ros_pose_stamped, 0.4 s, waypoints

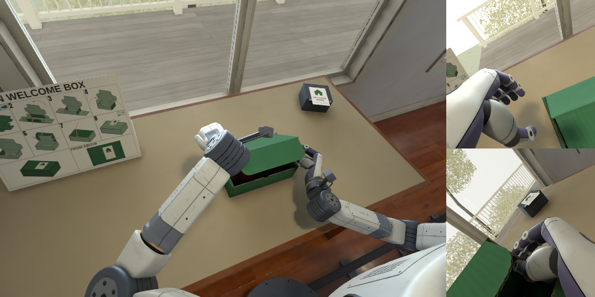R 527 -103 124, 94 31 -17, 31 -95 0, 0, tips 15 38 124, 23 53 125, 5 53 126, -10 43 56, -22 42 51. L 548 170 212, 13 -21 -97, -99 -8 -12, 52, tips 15 -13 124, 21 -80 126, 4 -81 125, -13 -81 122, -28 -83 109. Base. Camera 178 357 775, 52 -28 -80, -37 -93 9
right_pose: {position: {x: 0.5269, y: -0.1030, z: 0.1243}, orientation: {x: -0.755, y: -0.119, z: -0.637, w: 0.102}}
right_gripper: {position: 0.0000}
right_thumb: {thumb_x: 0.0146, thumb_y: 0.0385, thumb_z: 0.1244}
right_index: {index_x: 0.0235, index_y: 0.0529, index_z: 0.1245}
right_middle: {middle_x: 0.0052, middle_y: 0.0526, middle_z: 0.1262}
right_ring: {ring_x: -0.0100, ring_y: 0.0428, ring_z: 0.0557}
right_little: {little_x: -0.0220, little_y: 0.0422, little_z: 0.0507}
left_pose: {position: {x: 0.5483, y: 0.1700, z: 0.2121}, orientation: {x: 0.723, y: -0.679, z: 0.119, w: 0.031}}
left_gripper: {position: 0.0524}
left_thumb: {thumb_x: 0.0151, thumb_y: -0.0132, thumb_z: 0.1242}
left_index: {index_x: 0.0212, index_y: -0.0803, index_z: 0.1255}
left_middle: {middle_x: 0.0044, middle_y: -0.0810, middle_z: 0.1252}
left_ring: {ring_x: -0.0127, ring_y: -0.0806, ring_z: 0.1217}
left_little: {little_x: -0.0278, little_y: -0.0831, little_z: 0.1088}
base: {forward: 0.0000, left: 0.0000, turn_left: 0.000}

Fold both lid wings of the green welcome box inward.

right_pose: {position: {x: 0.5278, y: -0.1018, z: 0.1219}, orientation: {x: -0.758, y: -0.125, z: -0.632, w: 0.105}}
right_thumb: {thumb_x: 0.0129, thumb_y: 0.0524, thumb_z: 0.1195}
right_index: {index_x: 0.0223, index_y: 0.0484, index_z: 0.1230}
right_middle: {middle_x: 0.0060, middle_y: 0.0432, middle_z: 0.1218}
right_ring: {ring_x: -0.0100, ring_y: 0.0429, ring_z: 0.0553}
right_little: {little_x: -0.0213, little_y: 0.0413, little_z: 0.0507}
left_pose: {position: {x: 0.5269, y: 0.1050, z: 0.2208}, orientation: {x: 0.669, y: -0.743, z: 0.013, w: 0.015}}
left_gripper: {position: 0.0525}
left_thumb: {thumb_x: 0.0151, thumb_y: -0.0144, thumb_z: 0.1245}
left_index: {index_x: 0.0212, index_y: -0.0810, index_z: 0.1254}
left_middle: {middle_x: 0.0045, middle_y: -0.0819, middle_z: 0.1247}
left_ring: {ring_x: -0.0128, ring_y: -0.0808, ring_z: 0.1217}
left_little: {little_x: -0.0273, little_y: -0.0833, little_z: 0.1089}
